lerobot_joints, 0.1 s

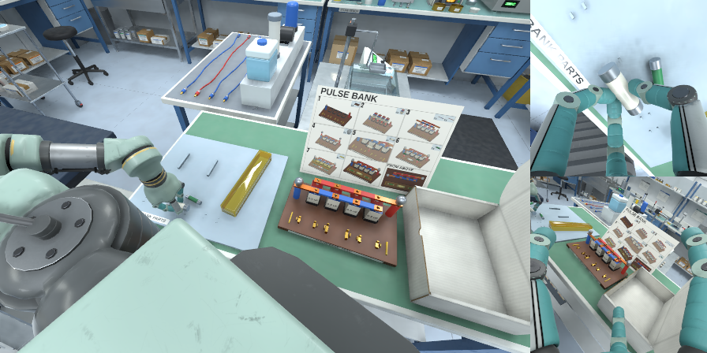R joints -13 32 57 139 -88 99 -144, 279 -275 332, 52 84 -12, 84 -53 -11, 142, tips 0 -82 147, 71 41 147, -71 41 147. L joints 94 110 -128 131 -139 75 29, 189 485 46, 7 2 -100, 93 36 7, 13, tips 0 21 145, 5 -10 142, -6 -10 142. Torso joints 456. Base. Head 39 51. Camera 81 49 636, 49 39 -78, 62 -78 0
{"right_j1.pos": -12.7, "right_j2.pos": 31.9, "right_j3.pos": 57.1, "right_j4.pos": 139.4, "right_j5.pos": -88.1, "right_j6.pos": 98.6, "right_j7.pos": -144.3, "right_grip.pos": 100, "right_thumb_x.pos": 0.0, "right_thumb_y.pos": -81.8, "right_thumb_z.pos": 146.7, "right_index_x.pos": 70.7, "right_index_y.pos": 40.8, "right_index_z.pos": 146.7, "right_middle_x.pos": -70.7, "right_middle_y.pos": 40.8, "right_middle_z.pos": 146.7, "left_j1.pos": 93.8, "left_j2.pos": 110.1, "left_j3.pos": -127.5, "left_j4.pos": 131.3, "left_j5.pos": -139.0, "left_j6.pos": 74.6, "left_j7.pos": 28.8, "left_grip.pos": 9, "left_thumb_x.pos": 0.0, "left_thumb_y.pos": 20.6, "left_thumb_z.pos": 144.9, "left_index_x.pos": 4.7, "left_index_y.pos": -9.8, "left_index_z.pos": 141.9, "left_middle_x.pos": -5.8, "left_middle_y.pos": -9.7, "left_middle_z.pos": 141.8, "t1.pos": 455.9, "forward.pos": 0.0, "left.pos": 0.0, "turn_left.pos": 0.0, "pan.pos": 38.6, "tilt.pos": 51.1}

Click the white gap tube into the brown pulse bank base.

{"right_j1.pos": -12.6, "right_j2.pos": 31.9, "right_j3.pos": 57.0, "right_j4.pos": 139.4, "right_j5.pos": -88.1, "right_j6.pos": 98.6, "right_j7.pos": -144.3, "right_grip.pos": 100, "right_thumb_x.pos": 0.0, "right_thumb_y.pos": -81.8, "right_thumb_z.pos": 146.7, "right_index_x.pos": 70.7, "right_index_y.pos": 40.8, "right_index_z.pos": 146.8, "right_middle_x.pos": -70.7, "right_middle_y.pos": 40.8, "right_middle_z.pos": 146.8, "left_j1.pos": 93.8, "left_j2.pos": 104.1, "left_j3.pos": -124.1, "left_j4.pos": 136.5, "left_j5.pos": -140.3, "left_j6.pos": 80.4, "left_j7.pos": 36.3, "left_grip.pos": 21, "left_thumb_x.pos": 0.0, "left_thumb_y.pos": -14.3, "left_thumb_z.pos": 121.6, "left_index_x.pos": -24.2, "left_index_y.pos": 13.4, "left_index_z.pos": 109.5, "left_middle_x.pos": 23.0, "left_middle_y.pos": 13.4, "left_middle_z.pos": 110.3, "t1.pos": 455.8, "forward.pos": 0.0, "left.pos": 0.0, "turn_left.pos": 0.0, "pan.pos": 38.6, "tilt.pos": 51.1}
